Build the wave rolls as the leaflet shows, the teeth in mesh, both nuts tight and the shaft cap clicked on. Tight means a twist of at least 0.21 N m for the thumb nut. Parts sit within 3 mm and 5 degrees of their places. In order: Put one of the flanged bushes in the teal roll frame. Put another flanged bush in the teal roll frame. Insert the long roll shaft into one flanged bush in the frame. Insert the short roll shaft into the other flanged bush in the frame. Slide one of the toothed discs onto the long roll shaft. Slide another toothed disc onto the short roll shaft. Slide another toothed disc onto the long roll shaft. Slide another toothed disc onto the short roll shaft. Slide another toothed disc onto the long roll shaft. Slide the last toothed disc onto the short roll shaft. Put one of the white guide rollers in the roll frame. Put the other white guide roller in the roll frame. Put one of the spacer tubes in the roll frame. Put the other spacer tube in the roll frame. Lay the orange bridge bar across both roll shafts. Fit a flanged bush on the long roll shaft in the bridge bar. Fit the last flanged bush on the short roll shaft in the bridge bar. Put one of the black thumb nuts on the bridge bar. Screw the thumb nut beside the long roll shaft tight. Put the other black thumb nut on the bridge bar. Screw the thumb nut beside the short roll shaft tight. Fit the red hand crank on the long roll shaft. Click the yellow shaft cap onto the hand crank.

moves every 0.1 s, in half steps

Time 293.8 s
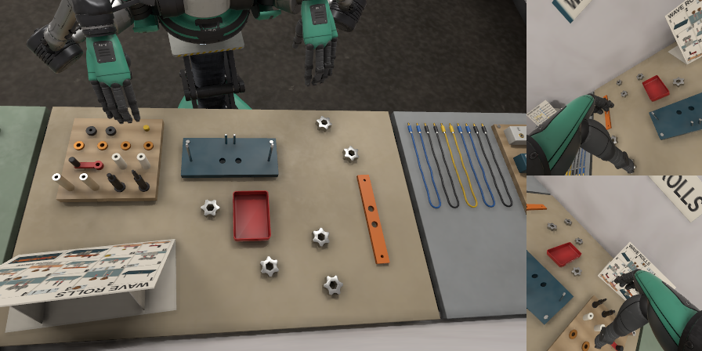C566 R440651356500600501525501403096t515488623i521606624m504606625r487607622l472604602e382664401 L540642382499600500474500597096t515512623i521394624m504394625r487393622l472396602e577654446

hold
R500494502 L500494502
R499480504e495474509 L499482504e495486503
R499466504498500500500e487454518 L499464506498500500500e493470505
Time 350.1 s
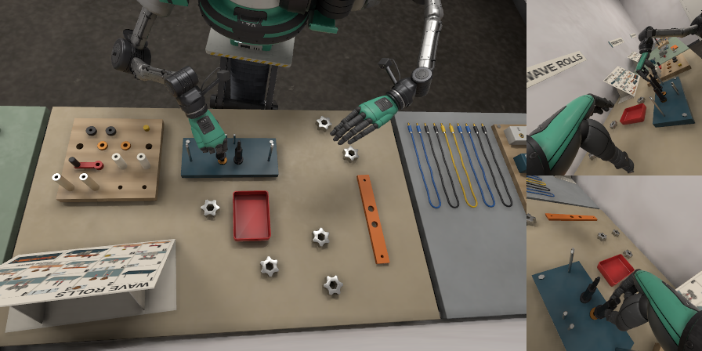C566 R489702355512599508551501414007t515530624i516559626m506545563r490542556l478542551e418692424 L578680358458587473573550547096t515512623i521394624m504394625r487393622l472396602e634635460

hold
hold
hold
hold
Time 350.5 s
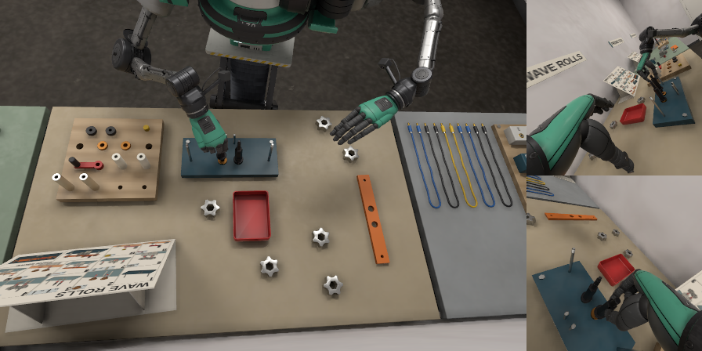C566 R489702355512599508550501414007t515530624i516559626m506545563r490542556l478542551e418692424 L578680358458587473573550547096t515512623i521394624m504394625r487393622l472396602e634635460

Rt504520494m500500499r499501500
hold
hold
hold
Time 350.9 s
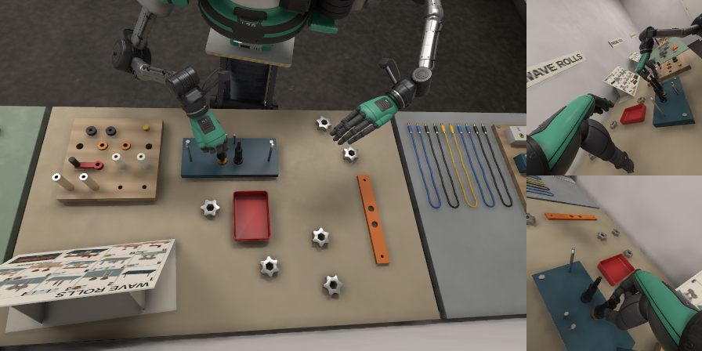C566 R489702355512599508550501414007t516530624i515559626m506545563r489543556l478542551e418692424 L578680358458587473573550547096t515512623i521394624m504394625r487393622l472396602e634635460

hold
hold
R500500502498496499500
R500506502496490499500
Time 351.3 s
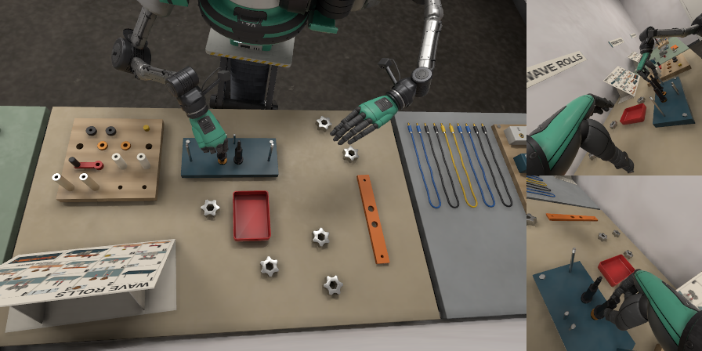C566 R489702355512599507552500415007t517530624i515559626m506545562r489543556l478542551e418692425 L578680358458587473573550547096t515512623i521394624m504394625r487393622l472396602e634635460

R500508502496488499500t501519493
R500508502
R500506500
R500506500
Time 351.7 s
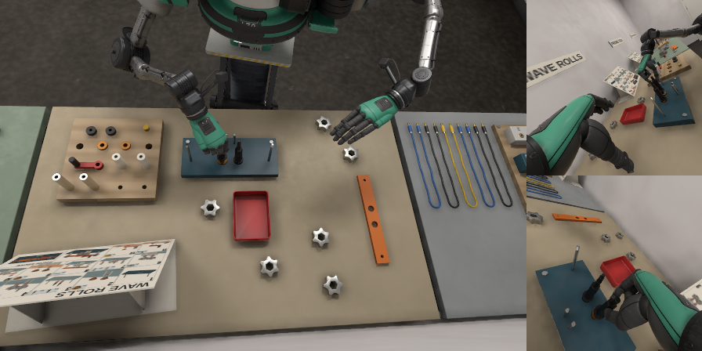C566 R489704355512599506556499417007t516530624i515559626m506545562r489543556l478542551e417693426 L578680358458587473573550547096t515512623i521394624m504394625r487393622l472396602e634635460

R500506500
R500506502
R500506500
R500508500
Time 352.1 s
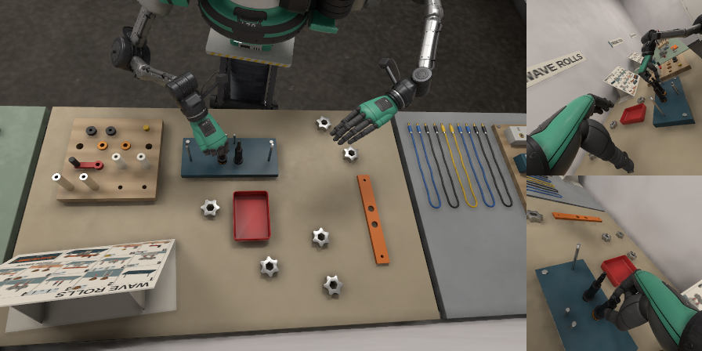C566 R489706355512599506556499417007t516530624i515559626m506545562r489543556l478542551e417693427 L578680358458587473573550547096t515512623i521394624m504394625r487393622l472396602e634635460

R500508500
R500510500
R500510500
R500510500
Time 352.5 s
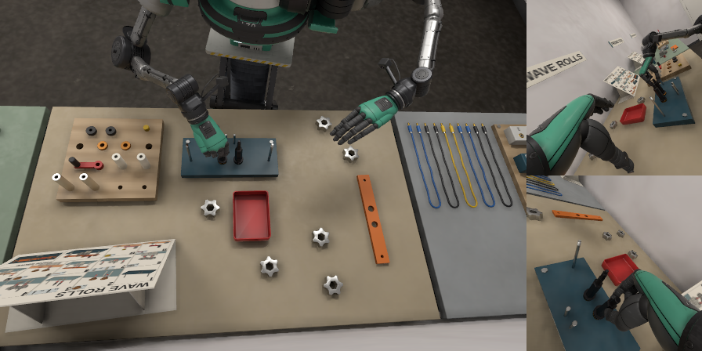C566 R490708355512599506556499417007t516530624i515559626m506545562r489543556l478542551e417693428 L578680358458587473573550547096t515512623i521394624m504394625r487393622l472396602e634635460

R500506500
hold
Rt501519494
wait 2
Rt500510498i502490497
Rt501500500i500500501
